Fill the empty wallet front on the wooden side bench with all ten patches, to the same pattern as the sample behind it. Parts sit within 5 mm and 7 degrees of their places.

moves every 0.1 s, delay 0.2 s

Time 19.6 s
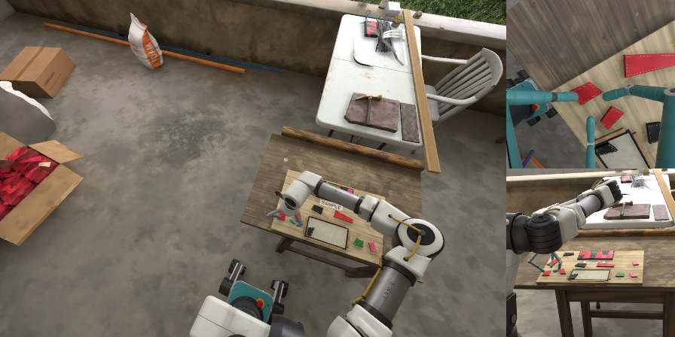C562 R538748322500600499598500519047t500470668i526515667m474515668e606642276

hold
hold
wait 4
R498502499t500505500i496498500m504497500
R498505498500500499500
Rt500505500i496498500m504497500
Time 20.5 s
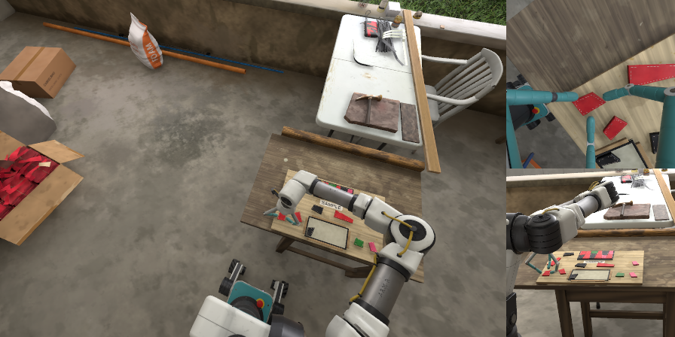C562 R535750324500600500598500519047t500470668i526515667m474515668e604644278

R499502499t500505500i496498500m505498500
Rt500505500i496498500m505498500
Rt500501499i499500499m501499499
Rt500503498i496498498m504497497
Rt500505496i493496496m507495495
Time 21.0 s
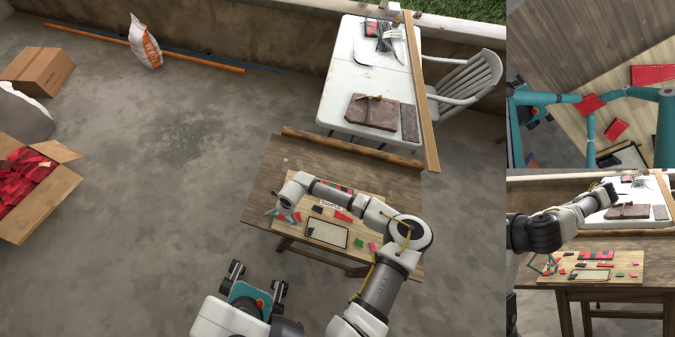C562 R535751323500600500598500519036t500477668i522512668m479513669e604644279

Rt500507497i492496497m508495496
Rt500506497i493496497m508494496
Ri495497498
hold
R499497500
R499494500
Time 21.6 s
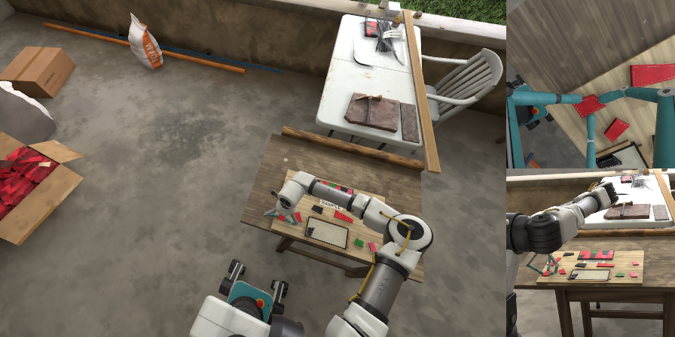C562 R535751323500600500598500519034t500477667i519511666m479513667e604644279

R499490500
R499488499
R499491499
Ri494499498m508493495
hold
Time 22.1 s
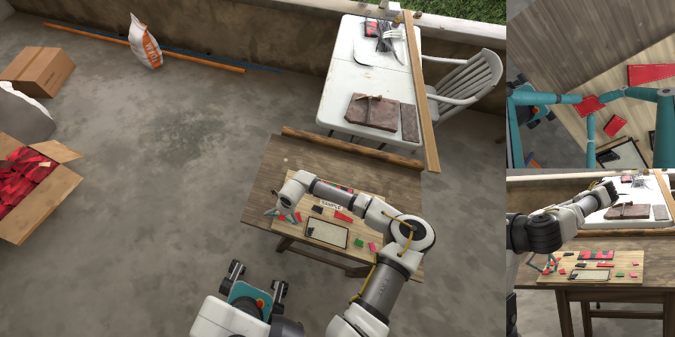C562 R535748323500600500598500519033t500477667i519511666m479513667e604643278

hold
R500497500500504500500
R501496499500508500500t500505498i497499499m507494496
R506494498500519500500t500504499i498500500m505494497
R510493496500530500500m506494497e509494491
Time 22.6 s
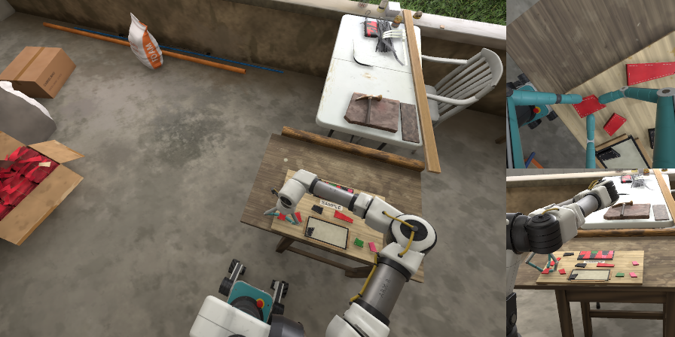C562 R535748323500600500599500517033t500477667i519511666m478512667e604642278

R514492495500540500500m506494496
R516493494500545500500t500504498i498500499m507494496
R517494493500548499500t500505497i497499498m508493495
R518495493500548499500t500506497i496499498
R518496494500548499500m509492495e512496487
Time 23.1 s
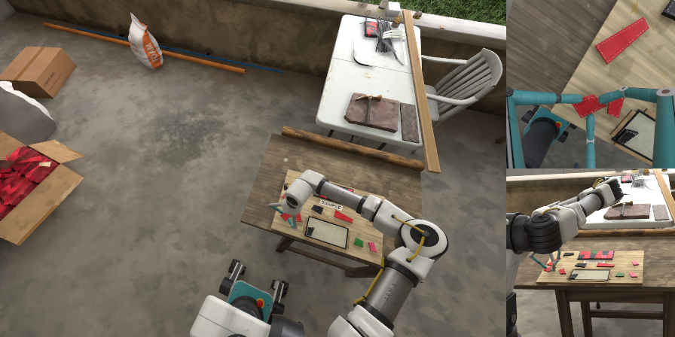C562 R542745321500600500591500458033t500477667i518511667m478512667e609640273

R518496494500549500500m508493495e512496486
R517497494500549500500e512497486
R517497494500549500500e511498486
R517499494500548499500
R517499494500548499500
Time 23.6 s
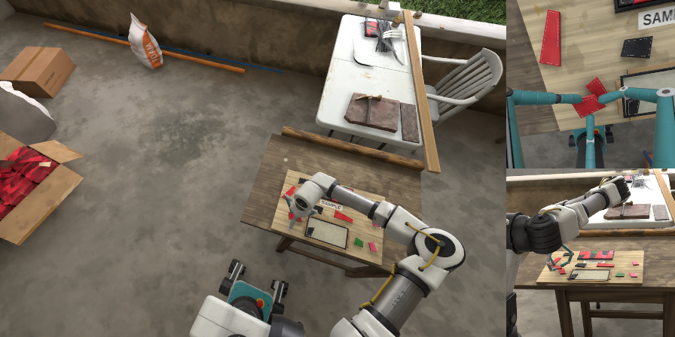C562 R549744319500600500545500411033t500477667i518511666m478512667e613638268

R517500494500548499500
R518500494500549500500
R517501494500549500500e511500485
R517502494500549500500e511500485
R517502494500548500500e509500487
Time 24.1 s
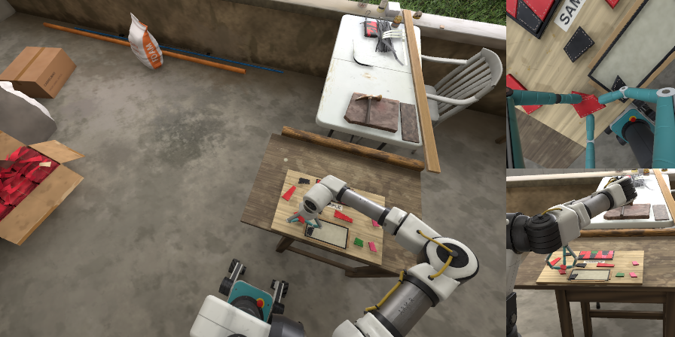C562 R558744316500600500465500406033t500477667i518511666m478512667e619638261

R517503494500548500500e510502485
R517504494500547500500i498499499e509502486
R515505494500545500500
R513506495500538499500
R510505496500530499500
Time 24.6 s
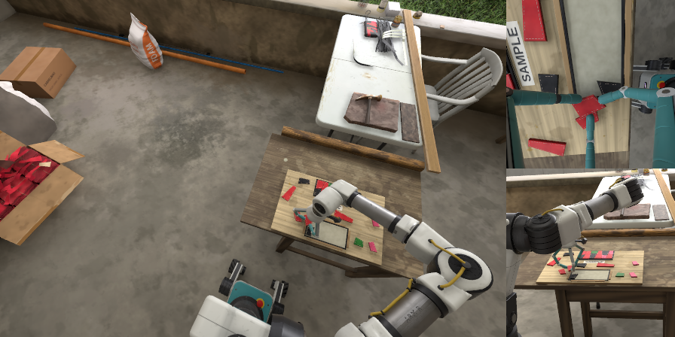C562 R565746314499600500415500448033t500477667i518511666m478512667e622638256

R506503497500519500500
R503502498500511500500t500504499i499500500m506494497
hold
Rt500504498m506494496
Rm507494496
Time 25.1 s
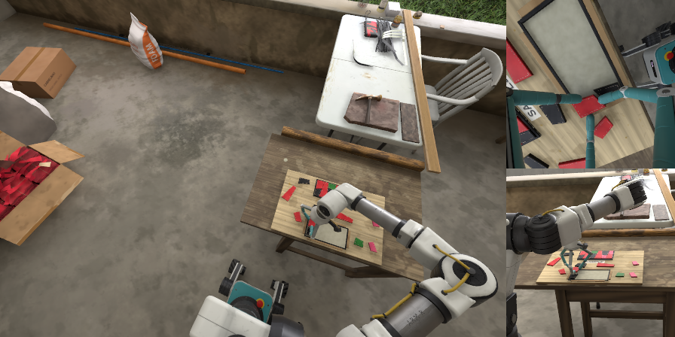C562 R569748313500600500402500482033t500477667i519511667m478512667e624639253

hold
hold
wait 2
R498500499499500499500
R498501499499499498500
R498502499499499498500
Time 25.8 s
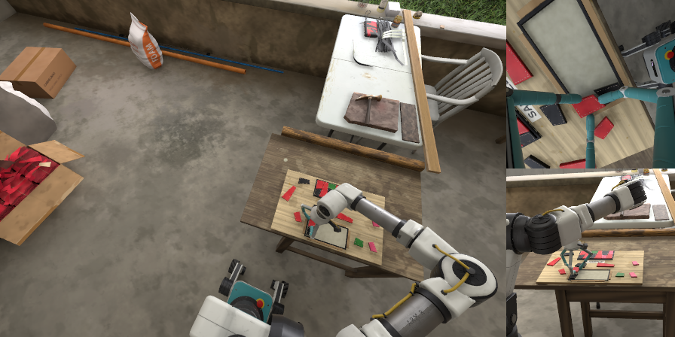C562 R569748313500600500402500482034t500476667i519511667m479512667e624639253

R498502499
R499502498500500499500
R499502496
hold
hold
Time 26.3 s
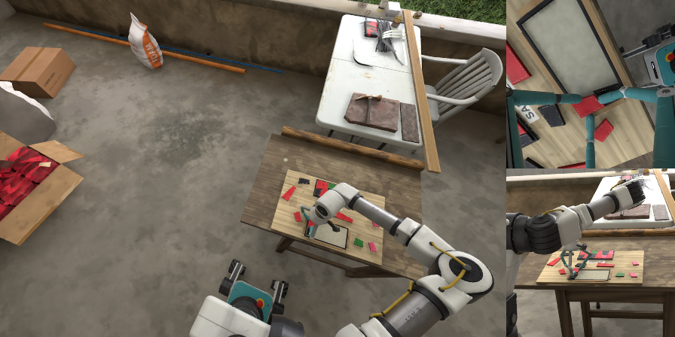C562 R569749312502600499402502481034t500476667i519511667m479512667e623639254

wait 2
R499498500t500502499i499500500m503497499
R499497500t500499500i499500500m501500500
Ri501501500m499500500
Rt500498500i502501500m498501500
R499495499t500496500i505503500m496502500
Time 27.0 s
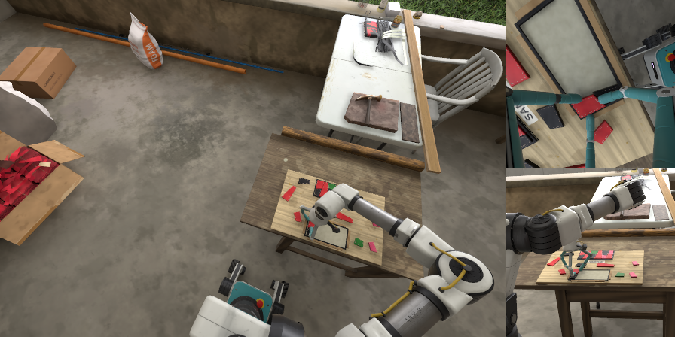C562 R569749312502600499402502481034t500476667i519511667m479512667e623639254

R499493499t500495500i506503500m496503500
R502491500500499500500
R507491502500497500500i503501500
R520491507500493500500
R532490511500489501500
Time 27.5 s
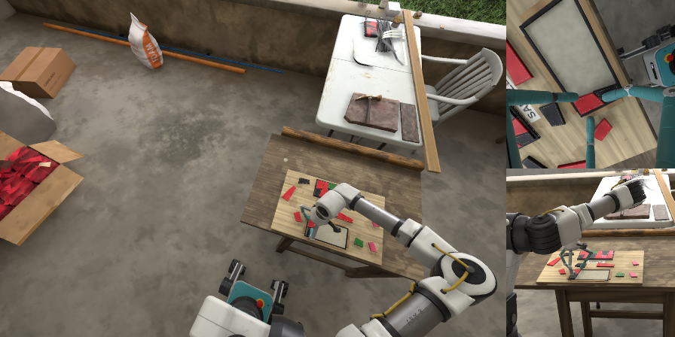C562 R570747312502600499402502480046t500470667i525515667m474515667e624638253

R543493514500485501500e510501481
R549496516500483501500e508503484
R550502516500482501500
R548506516501483501500
R540510513501485500500
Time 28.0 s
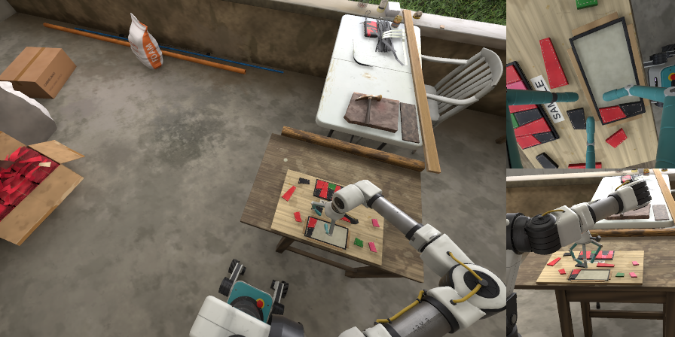C562 R588745318500600499409500459047t500470667i526515667m474515667e627639246

R531510510501489500500
R520508506501493499500
R511505503501496499500
hold
R500500501
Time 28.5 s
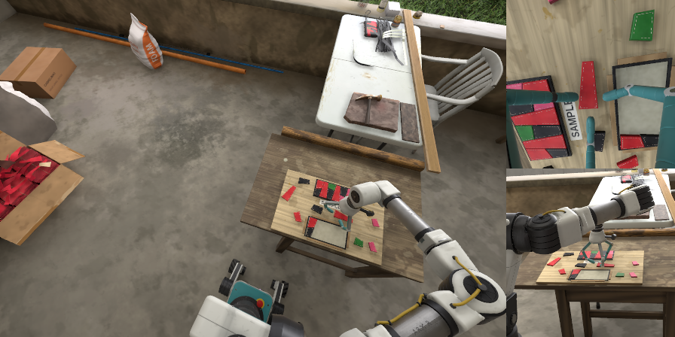C562 R601749322500600500416499445047t500470667i526515667m474515667e628642244

R499499500500500500500
hold
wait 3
R499502500t500504500i496498500m504498500
R499504500
R498504499t500504500i496498500m504498500
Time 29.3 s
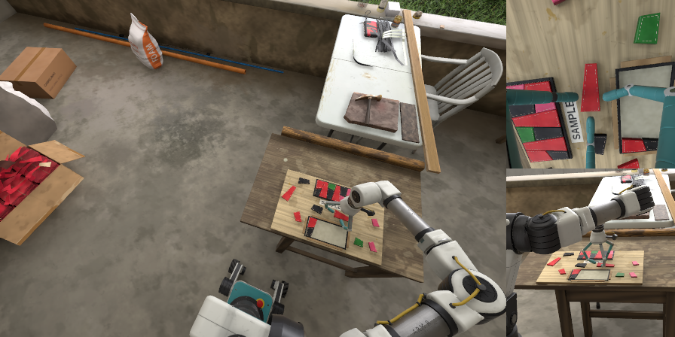C562 R601750322500600500417500445047t500470667i526515667m474515667e628643244

R498502499t500504500i496498500m504497500
Rt500504500i496498500m504497500
Rt500504500i496498500m504498500
Rt500501500i500500501m500500501
Rt500502499i497498499m503499499
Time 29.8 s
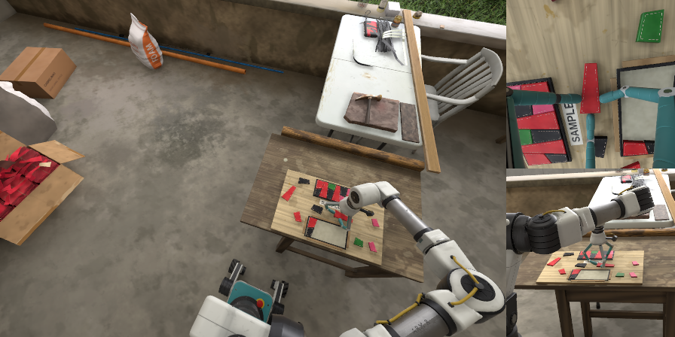C562 R601751323500600500417500445032t500478667i520512667m481511667e628643245

Rt500504498i494496497m506497497
Rt500503498i495497497m505497497
Ri495497497
Ri494496497
R499497499
R499494500m505498498
R499490500
R499487500
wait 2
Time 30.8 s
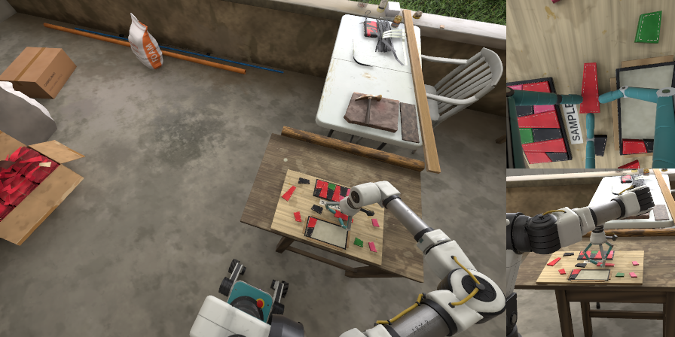C562 R601750322500600500417500445031t500478666i519511667m481510667e628643244

R499497499
hold
hold
R497497498500497500500
R494495496500492500500
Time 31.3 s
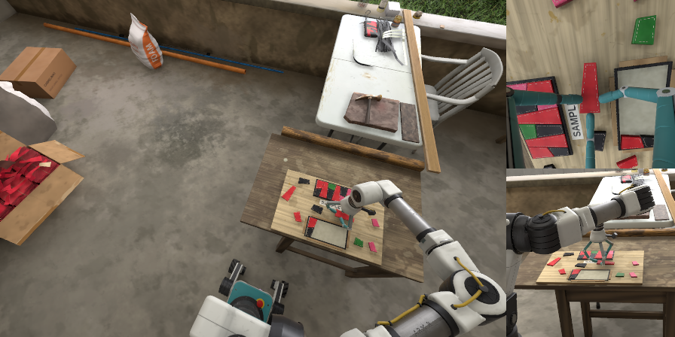C562 R601748322500600500417500445031t500478666i519511667m481510667e628642243

R487491491500481500500
R480489485499470500500e502493494
R474489480499460501500
R471491477499455501500
R470493476499453502500
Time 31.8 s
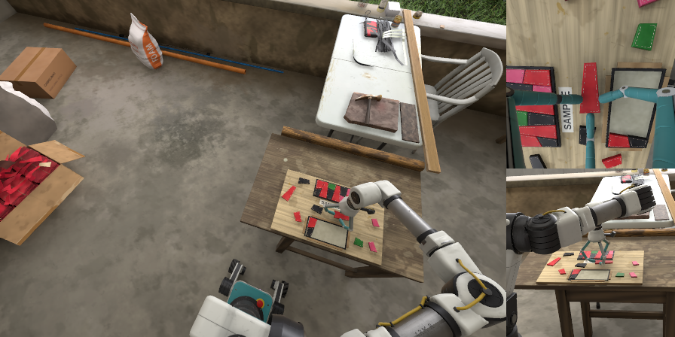C562 R598746320500600500429500429031t500478666i519511667m481510667e628641242

R469496476499452502500t500504499i493496496m506498498
R469499476498452502500i492496495m507497497e501500498
R469502476499452502500t500505498e500500500
R470504477499453502500e500501501
R471506478499455502500i493495496e500504502
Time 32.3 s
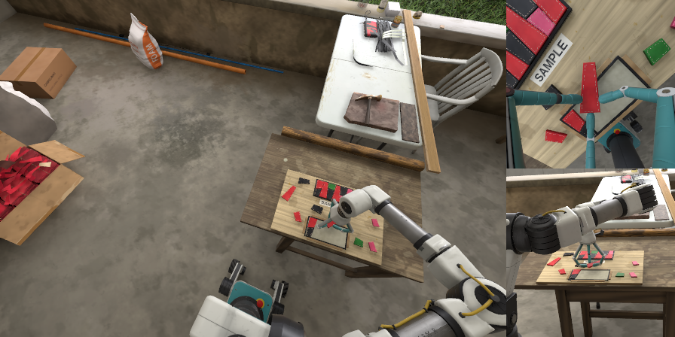C562 R584744309498600497501497400030t500478667i519511666m482510667e629639240

R475507481499462502500e499505504
R480507485499470502500
R487506490500481502500
R493504494500490501500t500503499i496496498m504499499
hold
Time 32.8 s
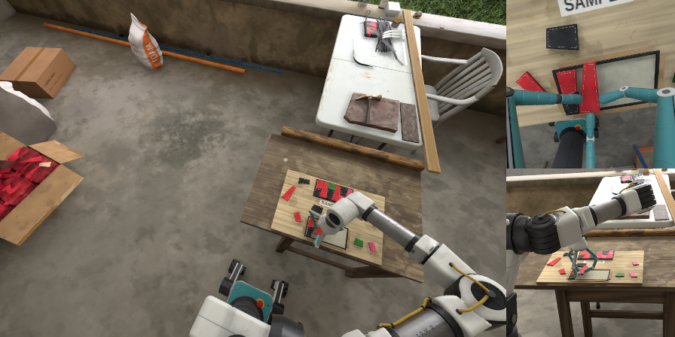C562 R573747300498600495557497418030t500478667i518512666m482510667e629641242

R498500499500499500500
hold
hold
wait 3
R500500499501501501500
R500502498501501502500
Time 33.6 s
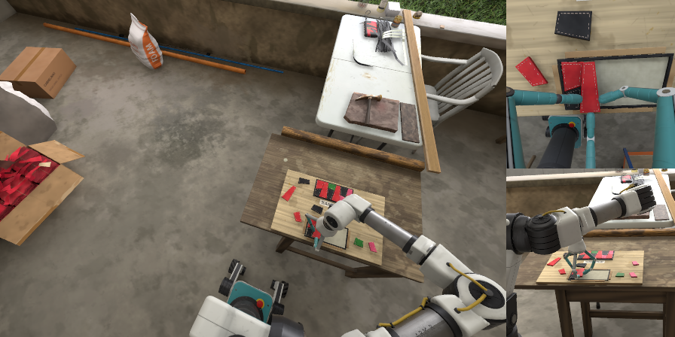C562 R572748299497600495562498421030t500478667i519511667m482510667e629641242

R500503498501501502500
R499503499
R497502500
R495502501
R496501502
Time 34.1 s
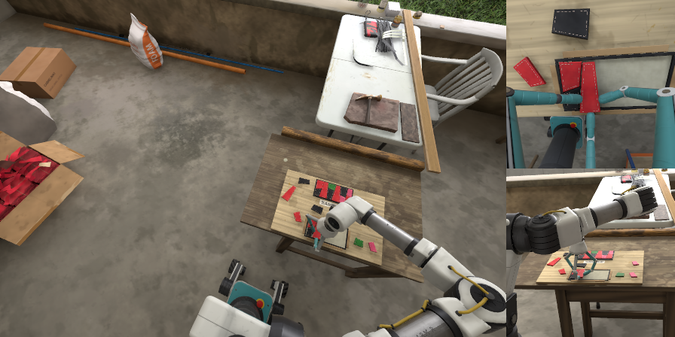C562 R572749299495600496561500421030t500478667i519511667m482510667e629642240

R498500503
hold
Rt500504498i496496497m503498498
hold
hold
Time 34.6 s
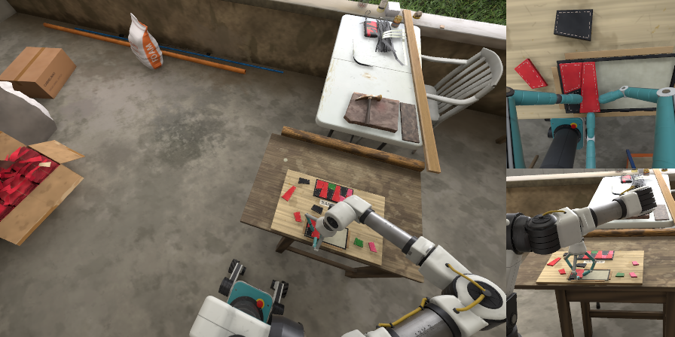C562 R571750300495600496561500421030t500478667i519511667m482511667e629643241

Rt500502499i498498499m501499499
R499498500t500500501i500500501m500500501
Rt500499500i501501500m499501500
R499497500t500498500i502501500m498501500
R499495499t500495500i504502500m495503500
R499492500t500495500i505503500m494503500
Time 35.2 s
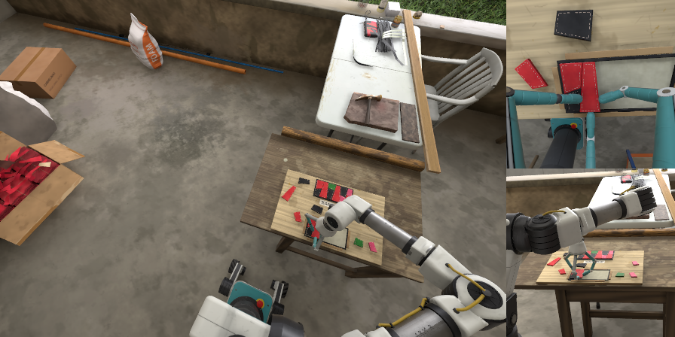C562 R571749300495600496561500421031t500477667i519511667m482511667e629642241

R498491503500499500500t500496500
R497491509500497500500i502501500m497501500
R496490522501493499500
R494488535501489499500
R493488548501485499500i501500501e484496533
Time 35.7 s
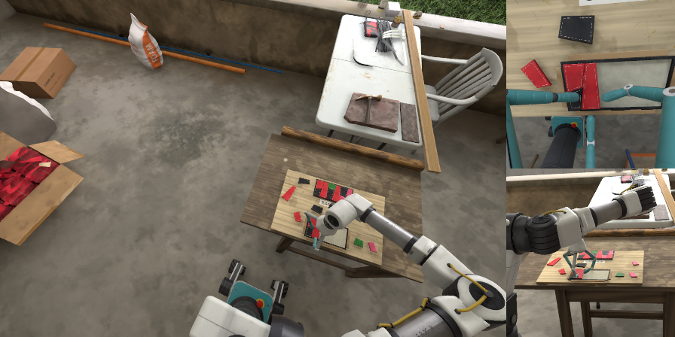C562 R571747302495600496562500422044t500471667i525514667m475514667e628641243

R492490554502483499500e479498539
R492493557502482499500e477500539
R491495557502482499500
R492497558502482499500
R491500558502482499500
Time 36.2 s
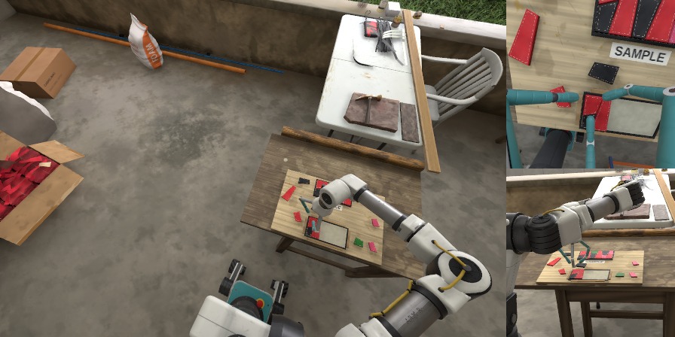C562 R569743321497600497577500437045t500471667i525514668m475514667e621640257

R492504557502482499500
R492505557503482499500
R492508555503482499500
R492510553503483499500
R493512545502486499500
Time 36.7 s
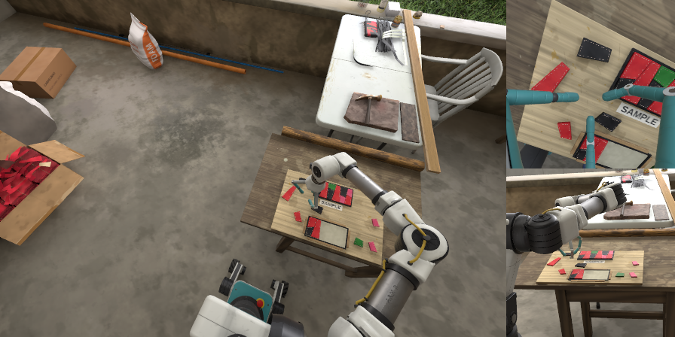C562 R566744350499600498593501463045t500471667i525514668m475514667e605646277

R495511535502489499500
R497508522502493499500
R498505511
R499502504501498499500
R499500501
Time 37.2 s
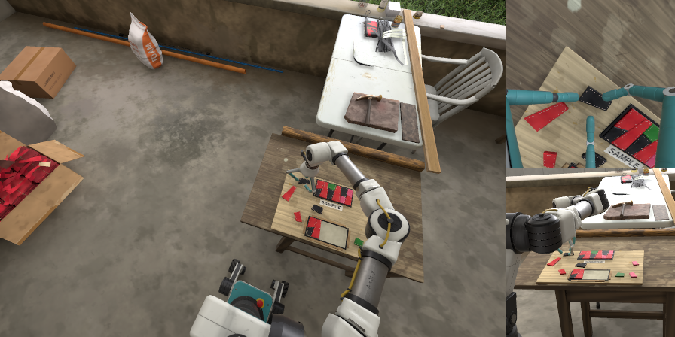C562 R564749366499600499598500480045t500471667i525514668m475514667e595652285

hold
hold
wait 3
R499501499t500505500i495498500m504498500
R499504499500501500500
Rt500505500i495498500m504498500
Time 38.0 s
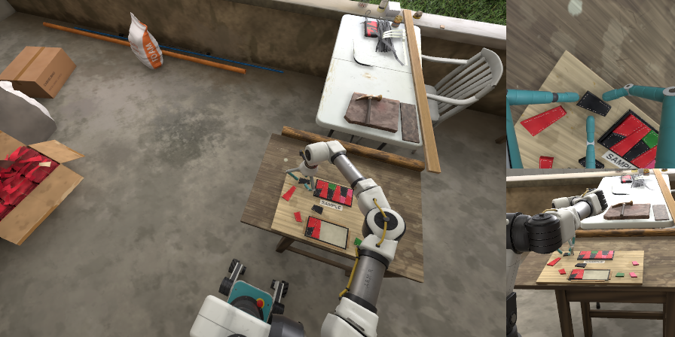C562 R564750367500600500598500482045t500471667i525514668m475514667e594653286

Rt500505500i496497500m504498500
Rt500505500i496497500m504498500
R498499499t500505500i496497500m504498500
Rt500501500i499499499m501500500
Rt500502498i495498497m504498498
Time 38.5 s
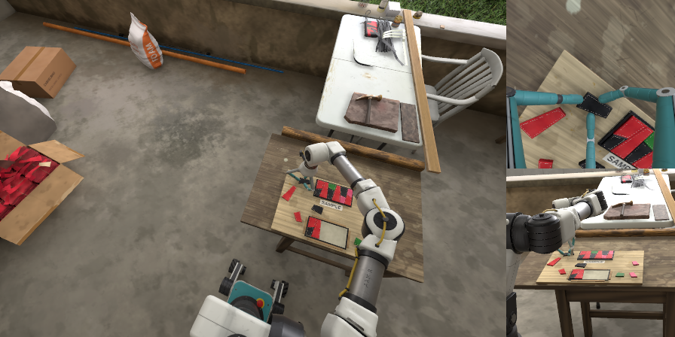C562 R564751367500600500598500481030t500480668i519511668m481511668e594653286

Rt500504497i492496495m507496496
Rt500505497i491495495m508495496
Rt500505498
hold
R499497500
R499495500
R499491500
R499488499
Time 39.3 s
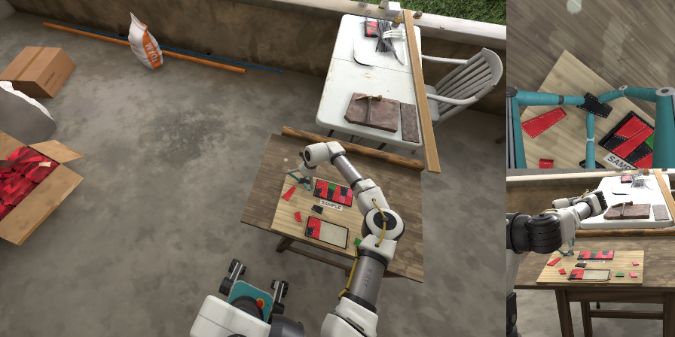C562 R564751367500600500598500481029t500482666i519510668m481511667e594653286

R499489499
hold
hold
hold
R500497496500503500500
